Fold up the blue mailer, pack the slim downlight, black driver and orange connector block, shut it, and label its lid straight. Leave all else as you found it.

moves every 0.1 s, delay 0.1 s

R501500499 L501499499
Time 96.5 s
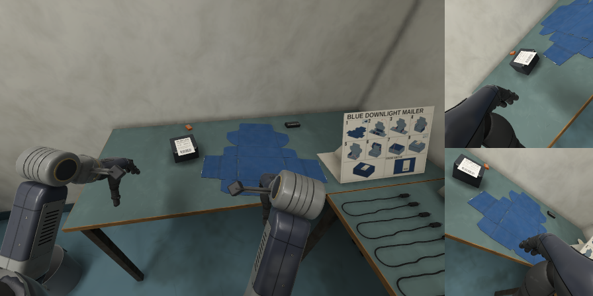C541 R528617328500600500510500600096t515488623i521606624m504606625r487607622l472604602e503618253 L424615340500600500490500401096t515512623i521394624m504394625r487393622l472396602e399618265

Lt500501499i500498499
R501499499 Lt500508497i500491496m500495498r500498499
Lt499515492i500484491m500490494r500492495l499495497
Lt501520487i500479485m500481487r500485490l499489492
Lt499517487i500483488m500481486r500483488l498482484
Lt500510491i500490490m500487490l499487487
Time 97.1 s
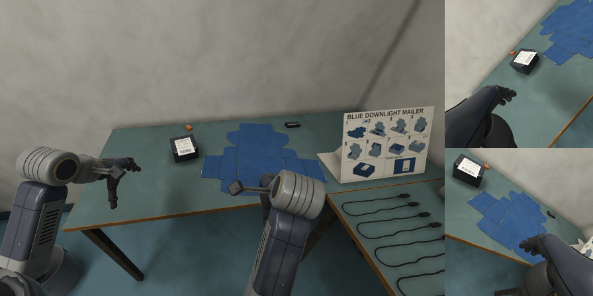C541 R528616328500600500510500599096t515488623i521606624m504606625r487607622l472604602e503618253 L424615340500600500490500401096t515526616i521381618m504383619r487385617l471391599e399618265

Lt500504495i500495494m500494494r500492494
Lr500494495l499495494
Lm500499499l500498497
Rt500499499i500502499 Ll500498498
Rt500492497i500509496m500505498r500503499
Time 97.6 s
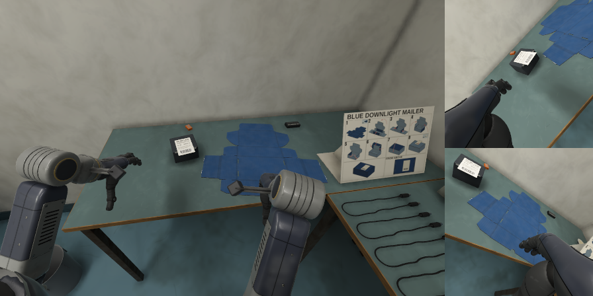C541 R528616328500600500510500599096t515488623i521606624m504606625r487607622l472604602e503618253 L424615340500600500490500401096t515536606i521371607m504370608r487370605l469376584e399618265

Rt498485492i500516491m500513492r500510495l499505497
Rt499480487i500522485m500518487r500513491l499511492
Rt500483486i500515488m500518486r500520485l498518484
Rt500491491i500510489r500514488l499513487
Rt501496495m500506495r500510492
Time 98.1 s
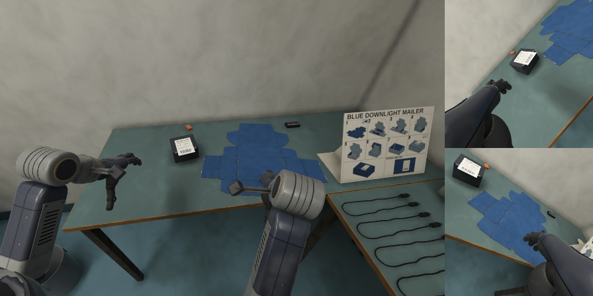C541 R528616328500600500510500599096t514468611i521624613m504624613r487621613l471615594e503618253 L424615340500600500490500401096t515536606i521370607m504370608r487369605l469375583e399618265

Rl499505494
Rm500501499
B501496504
B503485513
B507470526
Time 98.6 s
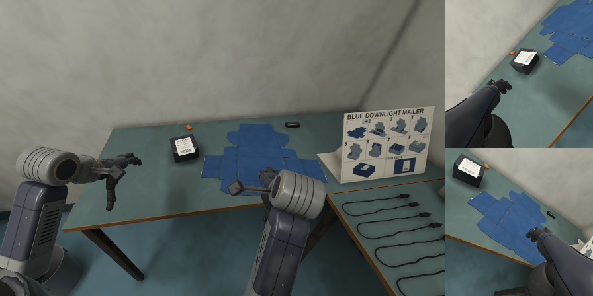C541 R528616328500600500510500599096t515464606i521629607m504630608r487631605l469625583e504618253 L424615340500600500490500401096t515536606i521370607m504370608r487369605l469375584e399618264

B511457537
B513448544
B514445547
B514446547
B512451543
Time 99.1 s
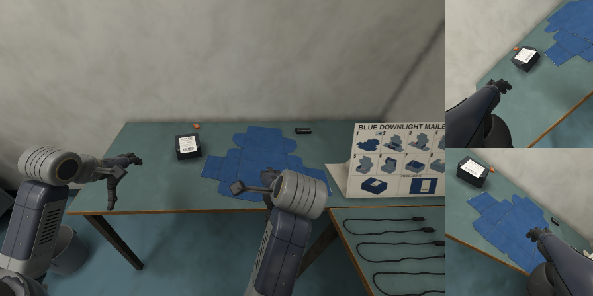C541 R528617328500600500510500599096t515464606i521629607m504630608r487631605l469626583e503618253 L425614341500600500490500401096t515536606i521370607m504370608r487369605l469375584e398618265

B510461535
B507474524
B503488511
hold
hold
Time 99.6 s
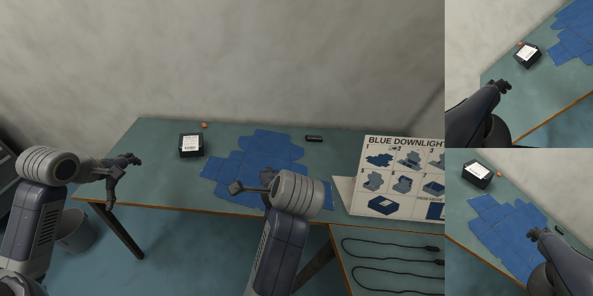C541 R527617328500600500510500600096t515464606i521629607m504630608r487631605l469626583e501618253 L423614340500600500490500401096t515536606i521370607m504370608r487369605l469375584e397618264

hold
hold
hold
hold
hold
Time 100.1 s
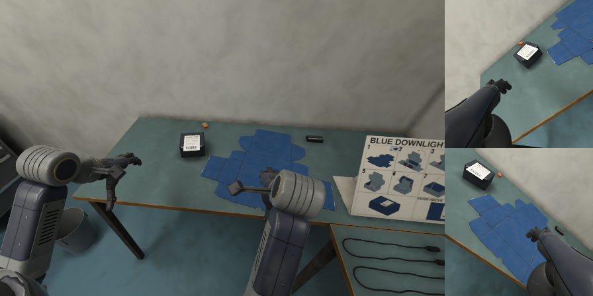C541 R528616328500600500510500599096t515464606i521629607m504630608r487631605l469626583e503618253 L424615340500600500490500401096t515536606i521370607m504370608r487369605l469375584e399618265

hold
hold
R518506509500501500500t500502502i500498502m500498502r500497502l501498503 L517506514500502500500t500498502i500502502m500502502r500503502l501502503
R536512518499502500500t500503502i500499501m500499500r500496504l501496505 L533512529499504500500t500497502i500502501m500501500r500504504l501503504
R543514523499503501500t500512508i500494504m500496502 L539514536499504501500t500488508i500507504m500504502
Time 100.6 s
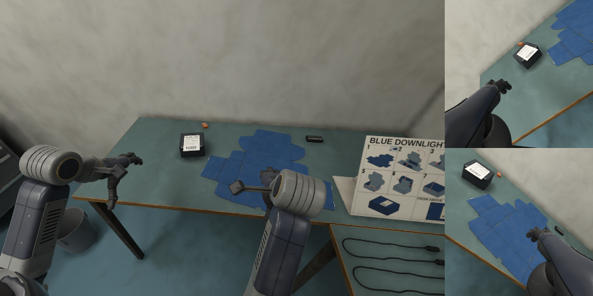C541 R531617330501600500511500599096t515464606i521629607m504630608r487630605l469625583e504618255 L427616343500600500489500401096t515536607i521371607m504370609r487370605l470376584e400618267

R543514523499503501500t500503503i500500501m500499500l501498502 L538514535500504501500t500497503i500500501m500501500r500502502
R541513520t500510506i500494503m500496502e510495528 L537514533500504500500t500490506i500505503m500504502
R540512519500502500500t500496498i500500501m500499502 L537514533500504500500t500504498i500499500m500501502
R541513520500503500500t500504503i500496503m500499501 L537513533500504500500t500495503i500504502m500501501e512489531
R541514521500503500500t500516508i500490505m500496502 L537514534500504500500t500484508i500509505m500504502e514488531
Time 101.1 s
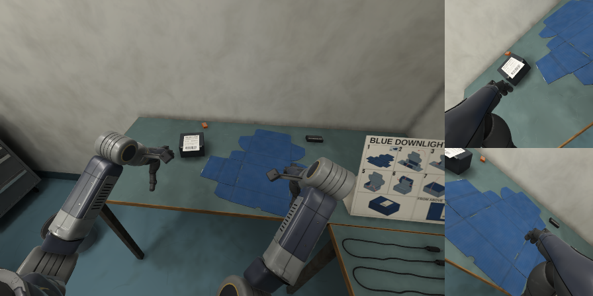C541 R553625342499600497515503599096t515473613i521624611m504626611r487627609l470621587e510616271 L447624362499600497481497402096t515527613i521376611m504374611r487373608l470378587e405614284

R541514521500503500500t500500501i500499501m500500501 L537514535500504500500t500500501i500500501m500500501e518488531
R541513521500503500500t500491495i500504498 L537514534500504500500t500494504i500503502m500503502
R541513521500502500500 L537513534500504500500t500514492i500494497m500498500
R541513521499502500500 L537513534500504500500
R541513521499503500500 L537514534500504500500
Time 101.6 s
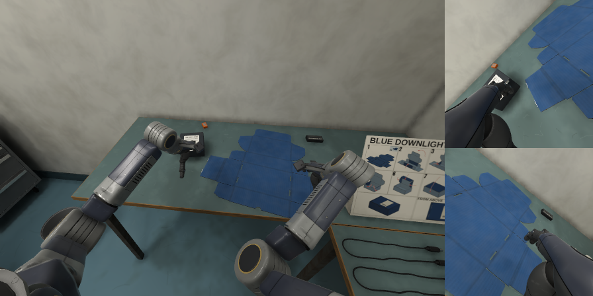C541 R575633354498600496520505598096t515470612i521624612m504626612r487627609l470622587e521613286 L466632382499600495473495404096t515522617i521379613m504376613r487374608l470378587e415607301

R540513521500503499500e526489523 L536514534500504500500
R540513521500502499500e527488521 L536513534500504500500
R537512519500502500500e529488518 L534512532501504500500
R523506511 L521507519
R507501503 L506501505
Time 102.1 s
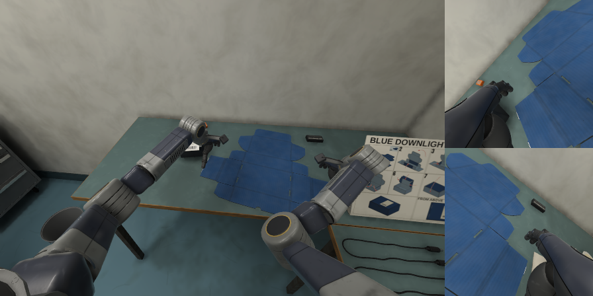C541 R597641366498600493524507597096t515468611i521625611m504626612r487627609l470622587e536606298 L486641401497600494466493406096t515532610i521375611m504374612r487374608l470378587e434597315

L498498499501500499500
hold
hold
hold
Re507509495
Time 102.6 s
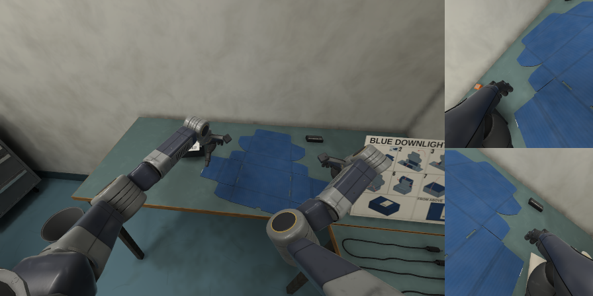C541 R599641368498600494524506597096t515468611i521625611m504626612r487627609l470622587e537606299 L488641403498600495465494406096t515532610i521375611m504374612r487374608l470378587e436597316

R500499499e515518490
R500499498500501500500e519519488
Re519517488
Re520515488
R500500499e521513489
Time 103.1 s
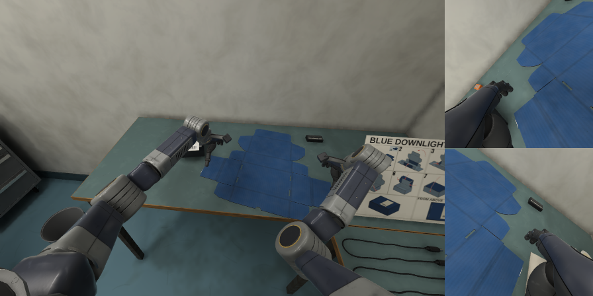C541 R599641368498600494525506597096t515468611i521625611m504626612r487627609l470622587e544614294 L488641402498600495465494406096t515532610i521375611m504374612r487374608l470378587e435597316

Re521511489
Re521509489
Re521508490
Re521507490
Re521505491
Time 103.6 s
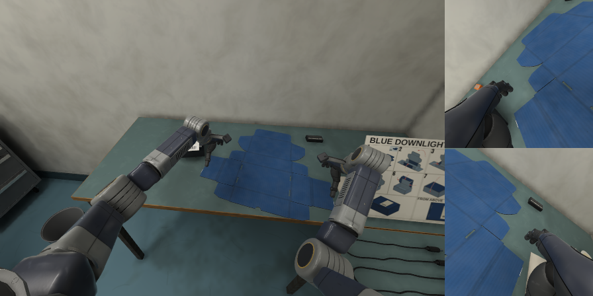C541 R599641368498600494525506597096t515468611i521625611m504626612r487627609l470622587e556620287 L488641403498600495465494406096t515532610i521375611m504374612r487374608l470378587e435597316

Re520503491
Re520502491
hold
hold
hold
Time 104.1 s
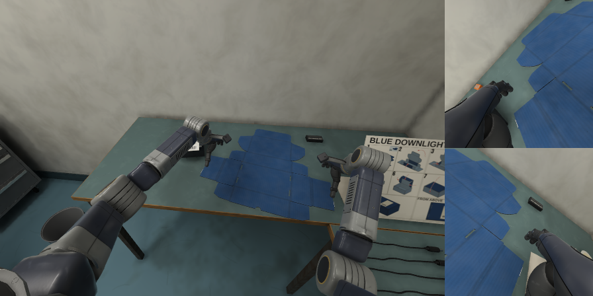C541 R599641368498600494525506597096t515468611i521625611m504626612r487627609l470622587e565623282 L487641403498600495465494406096t515532610i521375611m504374612r487374608l470378587e435597316

R499514501 L500515500
R500528503 L500529502
R500534503500499500500 L501535502
R500532502 L501532502
R500525501 L500526500
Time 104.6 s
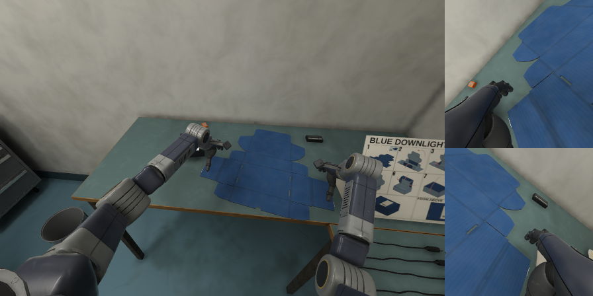C541 R599651369498600494525506597096t515468611i521625611m504626612r487627609l470622587e564624280 L488651404498600494465494406096t515532610i521375611m504374612r487374608l470378587e438599315

R499517499 L500516499
R499509497 L499508497
R498503496 L498503495
R495500493 L494501489500499500500e489505496
R491500489500499499500 L489500483
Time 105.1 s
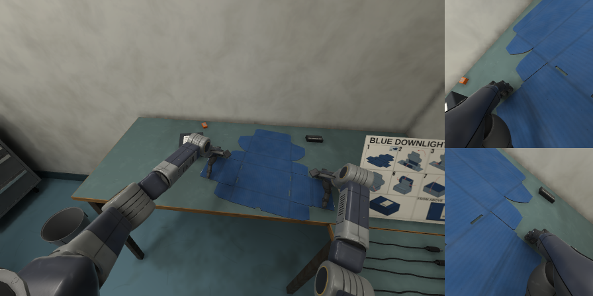C541 R599660369498600494524506597096t515468611i521625611m504626612r487627609l470622587e563626278 L488660403498600495465494406096t515532610i521375611m504374612r487374608l470378587e440602314

R488499488500497499500 L485500480500498500500
R487499489500497500500 L484500479500497500500
R486499489500497501500 L483500477499497500500
R485500488500497500500 L481500475499497500500
R483500487500497500500 L479500473499497500500i500501501m500501501
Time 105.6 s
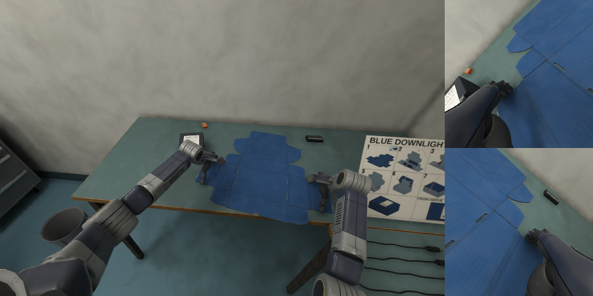C541 R593660364499600495521506598096t515468611i521625611m504626612r487627609l470622587e561630272 L482660394498600495469495405096t515532610i521374611m504373612r487374608l470378587e429610306

R482500486499496500500 L478499472499496501500e481514478
R482500486499496500500 L478500471500496501500m500502501e482513476
R482500486500496500500 L479500471500496500500
R481500486500496501500 L479500472499496500500
R482500486499496501500m501499501 L480500472499497500500
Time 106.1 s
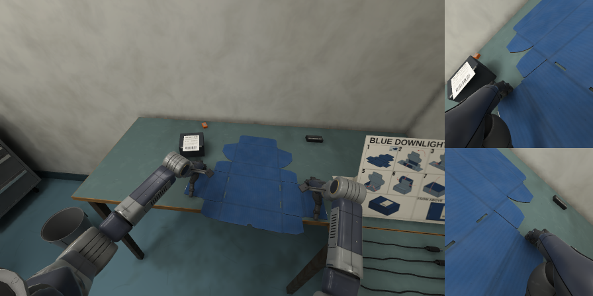C541 R583660356500600495514505599096t515468611i521626611m504627612r487627609l470622587e557633264 L469660378499600495476495403096t515532610i521375611m504374612r487374608l470378587e419619291

R483500487499496500500 L480500473499497500500
R483500488500497500500m501498501 L481500475499497500500
R485500489500497500500i501499500 L483500477499497500500
R487500490499497500500 L485500479499497501500
R489500491499498500500 L488500483e499506483
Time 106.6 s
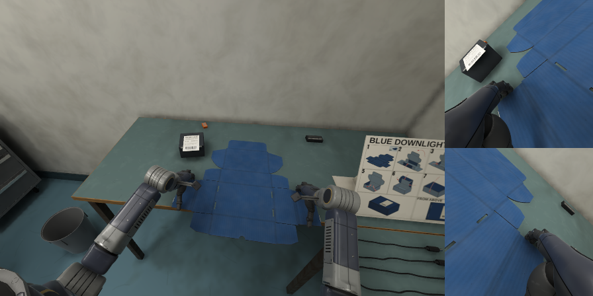C541 R574660350500600495507505600096t515467610i521625611m504626612r487627609l470622587e555636257 L459660364499600495482495402096t515532610i521375611m504374612r487374608l470378587e417627275

R491500493500498500500 L491500487499498500500m500501500e499504487
R495500496 L495500492e500502493
Ri500500501 Li500501500e499500500
R500497502 L500498501
R501493504m500499500 L501493504
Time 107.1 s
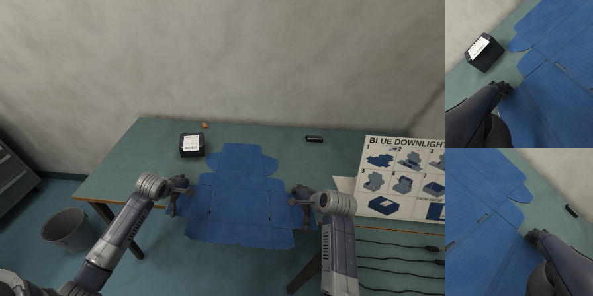C541 R570660347500600494504505600096t515467610i521625611m504626612r487627609l470622587e554636254 L455660359499600494485494401096t515532610i521375611m504374612r487374608l470378587e417629269

R501480505 L500480504
R501470503m500501500 L500470503i500499500m500499500
R501478501 L501478501
R500492499
L500499499
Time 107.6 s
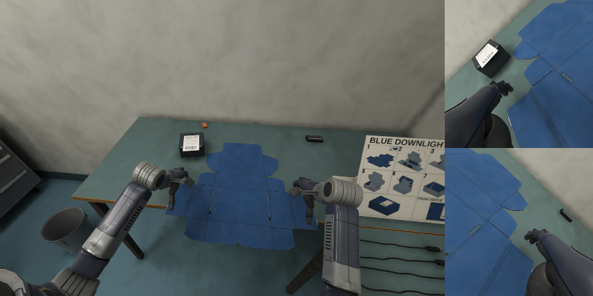C541 R571651349500600494504506600096t515467611i521625612m504626612r487627609l470622587e555635260 L455651360499600494485494401096t515532610i521375611m504374612r487374608l470378587e414626274

hold
R499500499t500504503i500495504m500495504r500495504l500499502 L500499500501501500500t500497503i500505504m500504504r500504503l501504504
R490500497502499501500t500506504i500494504m500494504r500494504l501492508 L503498505504506497500t500490507i500513509m500512509r500512509l501511510
R480499495504499501500i500494504m500494504r500494504 L506497509507511495500t500488508i500513509m500513509r500512509l501511510
R476498494504499500500i500495504m500495504r500494504l501497503 L507497511509513494500i500513508m500513508r500512508l501510508
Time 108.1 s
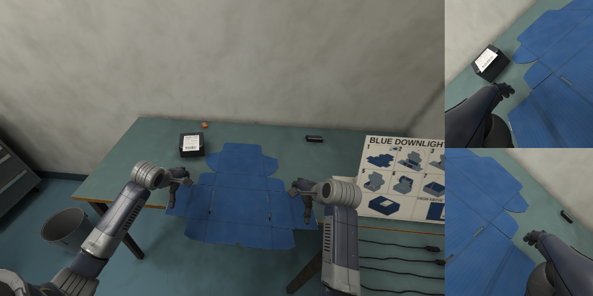C541 R569651349500600495504505600096t515470613i521621614m504622616r487623612l471619590e555635259 L456650362501600496481496402096t515529613i521380615m504378616r487378612l471383592e414626274

R476498494504498500500r500496503l501499501 L508497512510513493500i500512506m500513505r500513506l501511508
R476499495504498500500t500501501 L507497513509513493500t500497501i500512504m500512503r500513504l500510506e494498498
R477499495504498500500t500503501 L507497513509513493500t500496502i500511502m500511501r500511502l500509506e493496501
R476499494504498500500t500503502i500498500m500499500l500499501 L507497512509513493500t500492504i500509501m500512501r500512500l500509504
R476498494504499500500t500500501i500500499 L507497512509513493500t500490504i500513500m500513500r500512500l500510504
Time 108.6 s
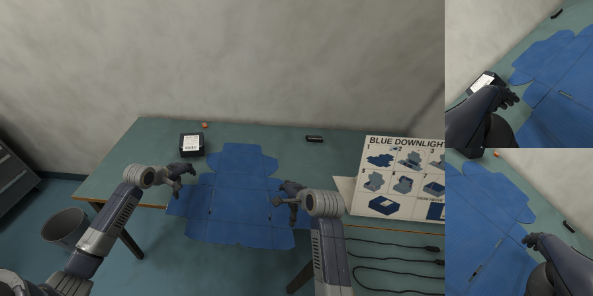C541 R554650346500600504500496600096t515476616i521616618m504617619r488617615l472614595e553637251 L461649370516598512456518412096t515517620i521402625m504400625r488400622l472401605e412625272

R477498494505499500500t500501501 L507496512509513493500t500489503i500514500m500513500r500512500l500506503
R476499494505498500500i500501500 L508497512509513493500t500490502m500510500r500510500l500509502
R477499494504498500500 L508497513509513493500t500490500m500505500r500505500l501506501
R477499495504498501500 L507497513510513493500t500488500m500503500r500503500l500504500
R477499495504498501500 L507497513510513493500t500489500l500499499
